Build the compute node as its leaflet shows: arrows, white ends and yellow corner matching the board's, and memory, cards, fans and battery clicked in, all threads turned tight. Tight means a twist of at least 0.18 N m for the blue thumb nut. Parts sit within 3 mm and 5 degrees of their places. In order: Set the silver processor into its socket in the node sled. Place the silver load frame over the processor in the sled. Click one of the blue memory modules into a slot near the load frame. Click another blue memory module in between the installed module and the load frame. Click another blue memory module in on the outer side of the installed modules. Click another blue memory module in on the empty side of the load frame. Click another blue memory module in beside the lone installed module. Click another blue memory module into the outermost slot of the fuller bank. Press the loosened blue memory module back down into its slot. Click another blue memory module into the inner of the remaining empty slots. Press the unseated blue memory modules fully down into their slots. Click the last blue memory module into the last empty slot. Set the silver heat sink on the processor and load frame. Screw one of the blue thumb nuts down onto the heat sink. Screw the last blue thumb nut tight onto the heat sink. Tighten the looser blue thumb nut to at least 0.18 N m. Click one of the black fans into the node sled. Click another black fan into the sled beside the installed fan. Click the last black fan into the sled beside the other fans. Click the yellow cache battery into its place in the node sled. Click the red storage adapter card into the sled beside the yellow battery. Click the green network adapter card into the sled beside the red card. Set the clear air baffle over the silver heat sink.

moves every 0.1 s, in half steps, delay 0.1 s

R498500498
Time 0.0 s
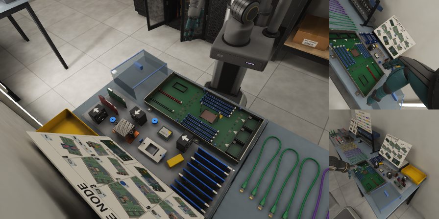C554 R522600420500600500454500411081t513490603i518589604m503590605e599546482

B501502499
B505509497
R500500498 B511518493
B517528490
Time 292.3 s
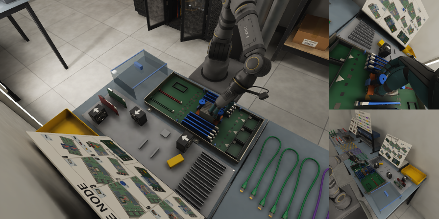C554 R544647355500600500412500452046t500504603i518563605m503563605e561579443

R498502500500380500500t512512503e493502559
R500502496498386498500t517515504m500501501
R500500498498392498500t513512502
R498500496498394498500t508506501m500502501
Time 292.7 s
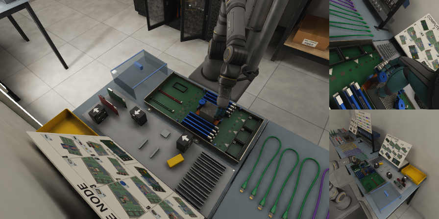C554 R544647356500600501467501406040t507510604i518563605m503562605e561579455

R496500498498394498500t505506500
R498502496498392498500t503505500
R498500496496412498500
R498500496496448498500
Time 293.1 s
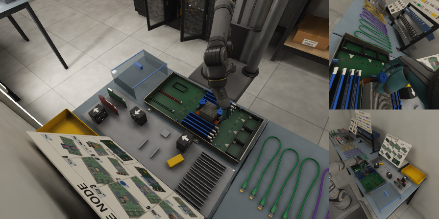C554 R544647356499600501530502405035t515516605i518563605m503563606e555579453

Rt498502500
Rt497501500
hold
Rt497501500m500499500
Rt498506500i500495501m500493500
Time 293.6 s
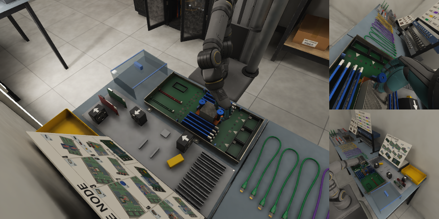C554 R544647356500600500544500410033t514517604i518563605m503563606e555579449

Rt499510500i500489501m500489500
Rt499503500i500495500m500499499
Rt501516496i499491497m500494498
Rt503532486i499481492m501489495
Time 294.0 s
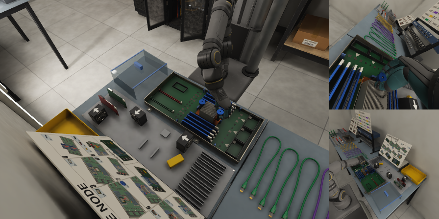C554 R544647356500600500544500410023t513521605i518556606m503557605e555579449

Rt506545473i499471486m501482493
Rt506544472i499471485
Rm500484493
R498500496500524500500
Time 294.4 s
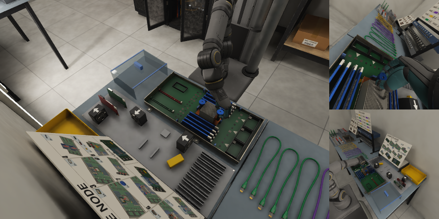C554 R544647356500600500544500410016t514526604i518554604m504554605e555579449

R498502496500562500500t505542473
R496500496500592500500t504539477i499475488m502486494
R496500496498604500500t504536480i499477490m502487494
R494500499498606500500t505533484i499480492m501487495
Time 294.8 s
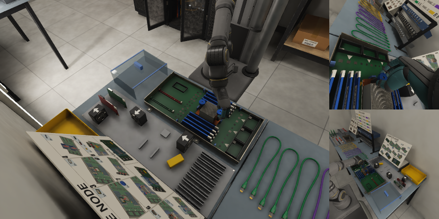C554 R545647356499600501509501400016t512526604i518554604m503555605e555579454

R494502499498606500500t506530486i499482493m500487495
R492502499498602500500t506529487i498483493m500487495
R494500499498572500500t507527488i497485494m501488495
R492500499498540500500t509526489
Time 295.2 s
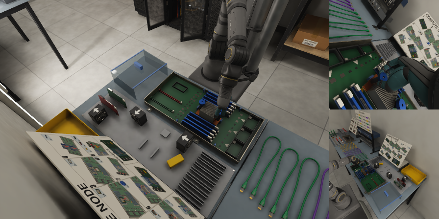C554 R545647355500600501450500413015t508526603i520553604m503555605e561579455

Ri498486495
Rt512528487i498485494
hold
R492500501500508500500
R492500501502536500500t513530486i497484494m500486494
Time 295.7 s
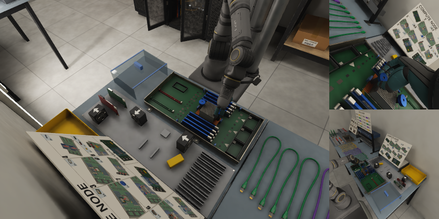C554 R545647355499600500442499419016t508526603i520553604m504555605e562579454

R492500503502570500500t513531485i497483493
R490502503502596500500
R489502505500600500500
R487502508500574500500t514532484m498484493
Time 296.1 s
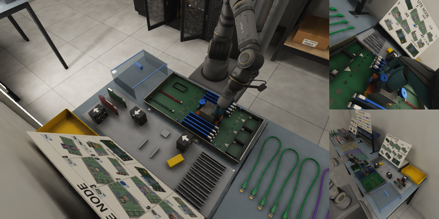C554 R545647354500600500420500440016t508526604i518552604m505557606e562579448

Rt512534482m499484492
Ri499482492m501485493
Rt505534482m502488494
Rt503534482i498481492m501488495
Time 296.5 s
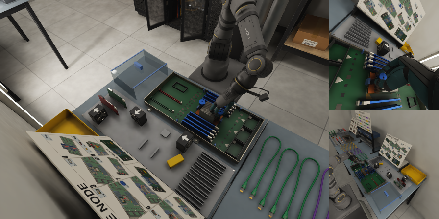C554 R544647355500600500405500468015t518525604i519553605m503553604e560579441

R496500502t501527488i497485494m500490496
Rt500510498i498495499m500496499
Rt500499500i500501500m501500500
Rt500499500i500501500m500501500
Rt500499500i500501500m500502500
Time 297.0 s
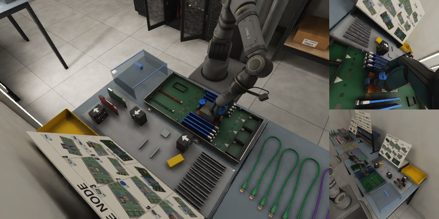C554 R544647355500600500405500468017t519524604i521554605m504554605e560579442

Rt500499500i500502500m500503500
Rt499494500i500506500m500507500
Rt496491500i498509500m500511501
Rt495493500m500511501
Rt496497500i498505500m500510501
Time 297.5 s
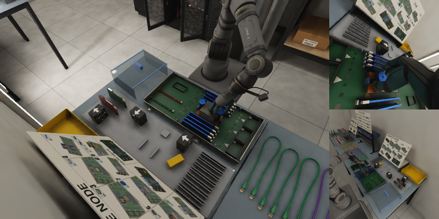C554 R544647356500600500405500469029t518518605i520559605m504560604e560579441

Ri498504501
Rt498501500i498503501m500505501
R498502500500494500500
R498502500500458498500i498502500m500501500
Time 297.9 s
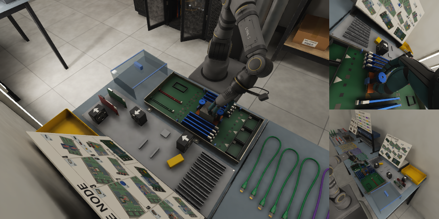C554 R544647356500600500405500469038t514515604i518563605m504569605e560579442

R498502500500416498500i499502500m500499500
R498502500500384498500m500498500
R498502498500374500500m500498501
R498502498498380500500i501500500m500498501
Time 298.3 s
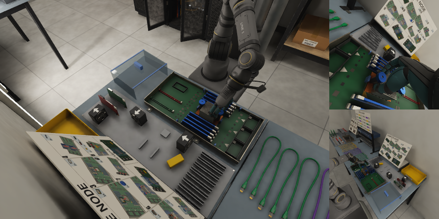C554 R544647356500600501425501434038t513516605i516564605m503568605e562579450

R498502496498388498500i501499500
R498502498498394498500m500499501
R498502498498394498500t500506499i500496499
R498502498498392500500t500514497i500491498m500495498
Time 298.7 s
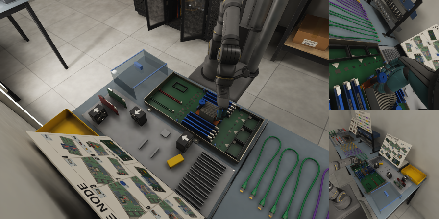C554 R544647356500600501486501401037t514516604i517564605m503566606e559579455

R498500498498384500500t498498500i501500500m500498499
R498500496498378498500i500503501m500499500
R498498496498372498500t497490502
R500500498498380498500t498492501
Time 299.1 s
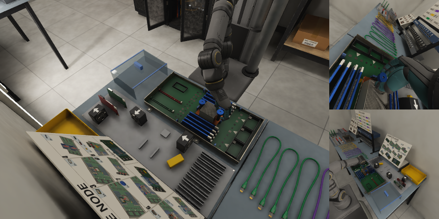C554 R544647356499600501552502415030t514520604i518561605m503563605e555579446

R500500500498418498500
hold
hold
R498500500500498498500t499499500
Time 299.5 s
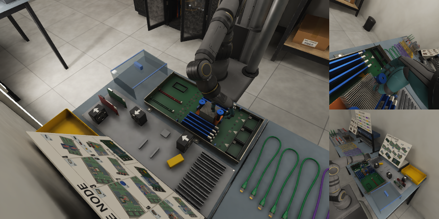C554 R544647356499600500589501454037t512513605i517563605m503563605e556581432

Rt499500500
hold
Rt500504500i500496500m500497500
Rt500510500i500491500m500491500
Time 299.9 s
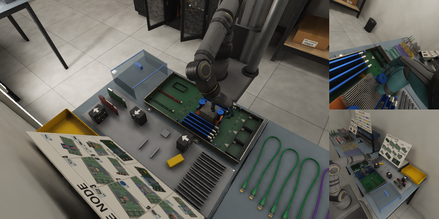C554 R544647356500600500589500455037t512513605i517563605m503563605e556581431

Rt500513500i500489500m500489500
R498502500t500512500i500494500m500495500
Rt500506500i500499500m500496500
Rt501511496i500491497m500496498
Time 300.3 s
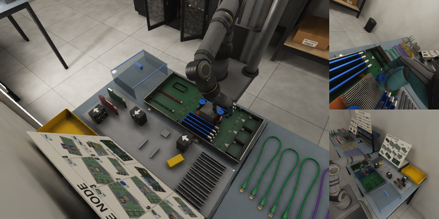C554 R544647356500600500589500455021t512521605i517555606m503554606e556581431

Rt503528488i499479491m501489495
Rt505539479i499471486m501485493
Rt506540478i499472486m501485493
Rt507542474i499469483m501483492
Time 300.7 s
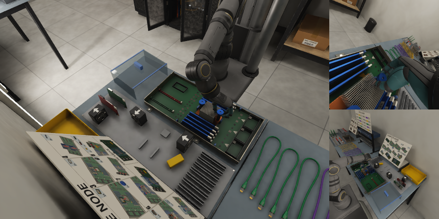C554 R544647356500600500589500455016t512524604i517553605m503553605e556581431

R498500498500510500500t506541475i499471484m501484492
R498500498500544500500t505538479i498474487m500485493
R498500498500582500500t504534483i498477489m498487494
R498502498500608500500t504530486i498480491m498489495
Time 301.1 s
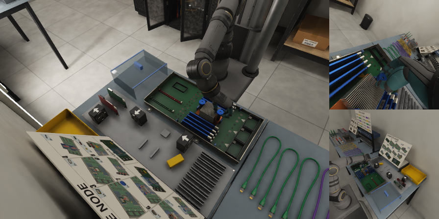C554 R544647356500600500582500443016t511524604i519552605m505554605e556581433

R496502498500616500500t507525490i498484494m500490497
R494500497500618500500t510520493i498487495m501492497
R493500495498610500500t513515496i497490497m501493498
R493498495496576500500t514513497i497491497m500492497
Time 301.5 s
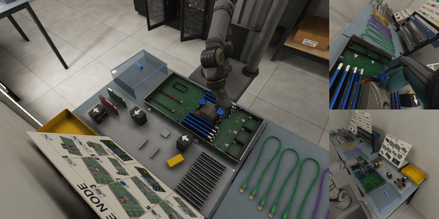C554 R545647356500600502527501404015t504526603i520552605m503555606e555579450

R496498496496538500500t515512497
Rt516514496i498487495
R498500500500504500500t516518494i498485494m501493497
Rt516521492i498483493
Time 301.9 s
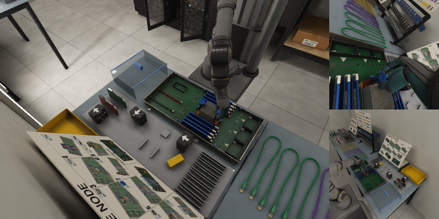C554 R544647355500600500503500400015t506525603i519553606m503552605e557579455

Rt517523491i498481492m501493497
R500500500500508500500t517524490
R500500502500536500500t517524490i497480491m500492496
R500500502500570500500t518523491i496481492m500493497
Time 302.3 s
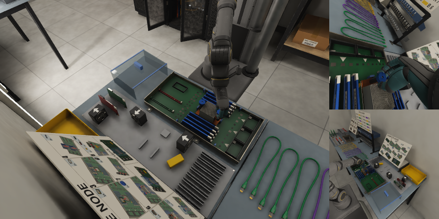C554 R544647355500600501500501400014t506526603i520553606m504551605e557579455

R500500502498594500500
R500498500498598500500t518520492i498481492m501494497
R500498500498570500500t518519493i501483493
R498498502498538500500
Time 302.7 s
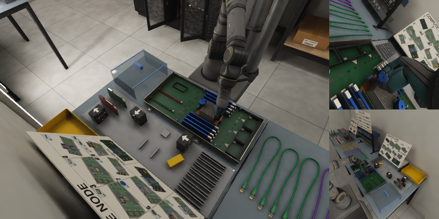C554 R544647355500600501451501413013t502527602i517552605m505553605e561579455

Rt513520493i500484494m498492497
Rt514521493i500484494
Rt514523492i499482493m498490497
R498498504502508500500t515521493
